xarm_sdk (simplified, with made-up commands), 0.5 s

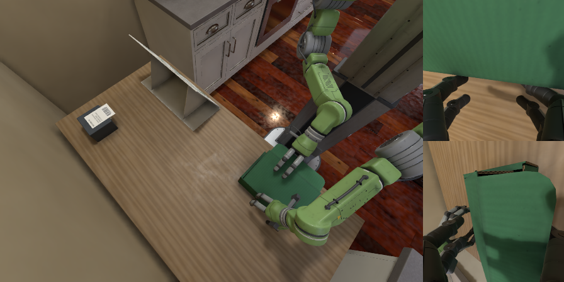R 412 -28 925, 64 4 -76, -76 6 -64, 90, tips 18 -53 147, 18 53 146, -18 53 146, -18 -53 146. L 575 19 858, -1 -30 -95, 3 95 -30, 77, tips 18 46 147, 18 -47 147, -18 -46 147, -18 46 147. Base. Camera 766 -95 1625, -31 -27 -91, -70 72 2
right.set_servo_cartesian([412.4, -27.8, 925.1, -139.9, 4.0, -91.2])
right.set_gripper_position(605)
right.move_thumb(18.4, -52.6, 147.1)
right.move_index(18.4, 53.1, 146.3)
right.move_middle(-18.4, 53.3, 146.5)
right.move_ring(-18.4, -53.0, 146.3)
left.set_servo_cartesian([574.6, 19.0, 858.0, -162.7, -0.1, 178.3])
left.set_gripper_position(519)
left.move_thumb(18.1, 46.2, 146.6)
left.move_index(18.4, -46.8, 147.2)
left.move_middle(-18.4, -45.9, 146.6)
left.move_ring(-18.4, 46.2, 146.7)
base.move(0.0, 0.0, 0.0)

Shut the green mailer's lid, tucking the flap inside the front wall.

right.set_servo_cartesian([478.4, -30.2, 934.2, -124.8, 4.1, -91.3])
right.set_gripper_position(603)
right.move_thumb(18.4, -52.4, 146.5)
right.move_index(18.4, 53.6, 146.5)
right.move_middle(-18.4, 53.4, 146.5)
right.move_ring(-18.4, -53.5, 146.2)
left.set_servo_cartesian([574.5, 18.9, 857.9, -162.8, -0.1, 178.2])
left.set_gripper_position(513)
left.move_thumb(18.4, 45.7, 146.6)
left.move_index(18.4, -45.8, 146.2)
left.move_middle(-18.4, -46.0, 146.5)
left.move_ring(-18.4, 45.7, 146.8)
base.move(0.1, -0.2, 0.0)
